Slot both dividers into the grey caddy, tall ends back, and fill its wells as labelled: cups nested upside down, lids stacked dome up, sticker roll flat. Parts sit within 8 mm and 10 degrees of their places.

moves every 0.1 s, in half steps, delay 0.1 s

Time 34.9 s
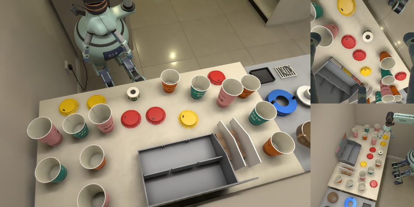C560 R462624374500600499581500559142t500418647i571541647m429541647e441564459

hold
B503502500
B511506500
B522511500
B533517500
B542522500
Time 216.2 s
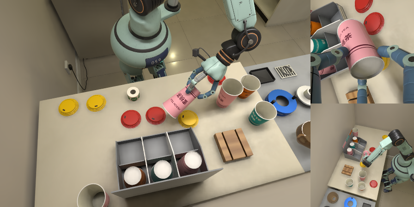C560 R540655349450582473564556553056t500465646i532519646m469518646e525546413

R501440412519500472500i494497499
R499440411517498471500
R497444412517498468500
R493448414515498467500
R490454415515496467500
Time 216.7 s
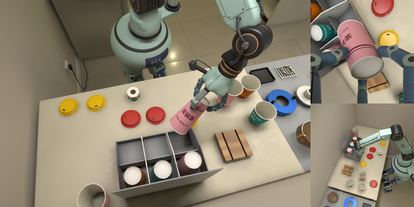C560 R540640326477596487575526560056t500465646i532519646m469518646e517547406

R487460416515494467500
R485472416513496466500m505497499
R483480415511496467500
R481490419511494467500
R480500425510494468500
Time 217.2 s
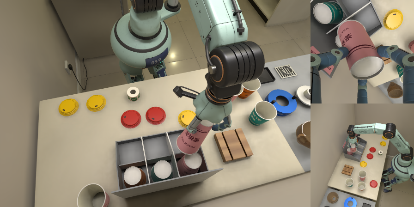C560 R536632305505600498576497565056t500465646i532519646m469518646e511558388

R480504439506496474500
R486504457504498481500
R493504480502500489500
R499502495
hold
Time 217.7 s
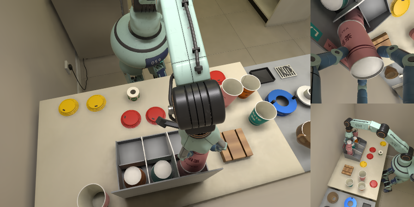C560 R533633294523597504572481567055t500465646i532518646m469518646e507568378

hold
R500512488507500497500
R500524481513500494500
R498544485512500496500
R499560495
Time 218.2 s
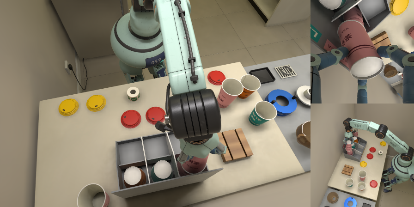C560 R533636291525596509571475565055t500465646i532518646m469518646e506576372

R499580502
R501596503i495497498
R500600500
R500590500
R500570500
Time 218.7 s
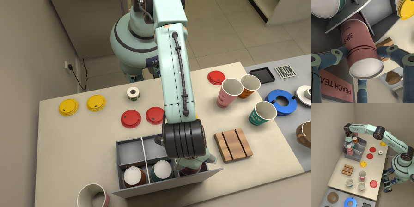C560 R533660291526596510571474565055t500465646i532518646m468518646e507581369

R499550502t500502500i496498500m505498500
R500528500t500501500i498499500m502499500
Rt500499500i500501500m501500500
Rt500497500i501501500m499501499
Rt500495500i503502500m498502499
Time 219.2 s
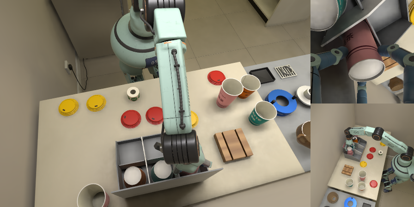C560 R533669291525596510571474565061t500464646i535519646m465519647e507583368

Rt500493500i504503500m497503499
R500500500i504503500m497503500
Ri501502500m499501500
hold
hold
Rm500500501
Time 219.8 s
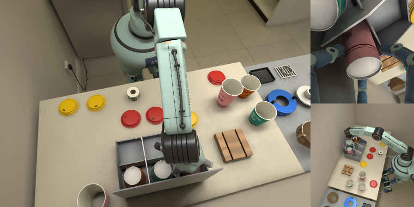C560 R533669291525596510571474565071t500457646i538522646m462522647e507583368

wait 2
R500476500
R502452504500498500500t500505501i495497501m505497500
R513446513500494504500t500511501i490494501m511494500
R525456524500488512500t500512500i490494500m511494499
R543466542500480519500t500513500i489494500m511493500
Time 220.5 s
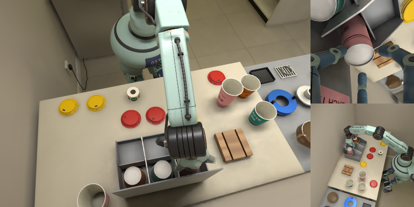C560 R536659294521597511569477568052t500466647i530517647m471517647e509578371

R557474557500476523500t500504499i497498499m502499499
R566482565499474525500t500507498i491495497m508495497
R568490569499472525500t500505500i496497500m504497500
R571496573501472526500t500503501i497498501m503498501
R571500573501472526500t500502501i498499501m502499501
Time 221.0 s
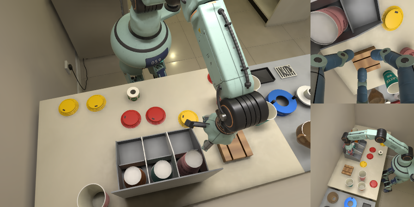C560 R552655311496599512554492584033t500476646i522512646m478512646e523570381

R571504575499472525500t500507498i491495497m508495497
R573506581500472523500t500501500i499500500m501500500
R572506583498472522500i501501501m499501501
R569508583497472524500
R568510585497472524500
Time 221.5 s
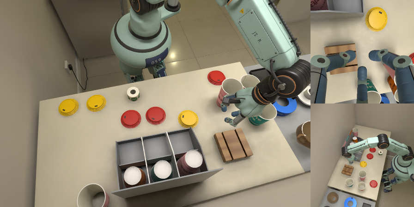C560 R571656333471595506531503595029t500478646i519512647m480511646e538568393

R568512585498472522500
R565512586497472521500
R563514586497472521500
R562516588497472521500
R560520587495472520500
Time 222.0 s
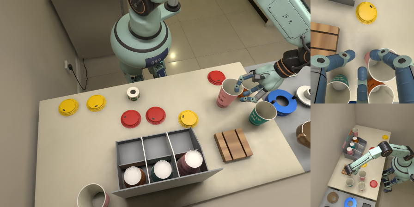C560 R589659356452587493503510599030t500477647i520512647m480512647e553570405

R559524589495472520500
R556526589494472522500
R552532589494472522500
R549536590495472520500
R544540589493472519500
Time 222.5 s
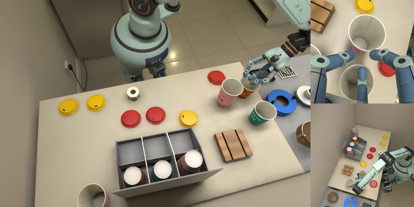C560 R604667379440575473474513596030t500477647i520512647m480512647e568580420

R541540583492474516500
R531534565495478513500
R522526548497484510500
R511514525499492506500
hold
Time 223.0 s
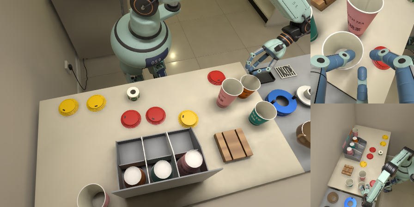C560 R611674395437566459456514589030t500477647i520512647m480512647e576589431

hold
hold
R489522496
R480544490t500505500i495497500m504497500
R478550489
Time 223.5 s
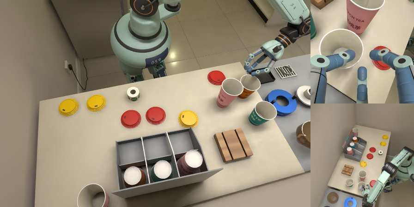C560 R609679394437566459456513589028t500478647i519511647m481511647e576590430

R483542490t500505500i495497500m505497500
R490526494t500505500i495497500m505497500
Rt500505500i495497500m505498500
Rt500505500i495497500m505497500
Rt500505500i495497500m505497500
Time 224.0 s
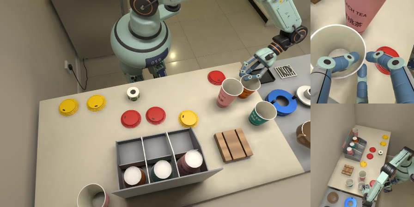C560 R607685392437566459456513589011t500487647i511507647m488507647e577592429

Rt500505500i495497500m505497500
Rt500505500i495496499m505497499
Rt500500499i495496499m505497500
Rt500503498i496497497m504498498
Rt500507496i492495495m508496495
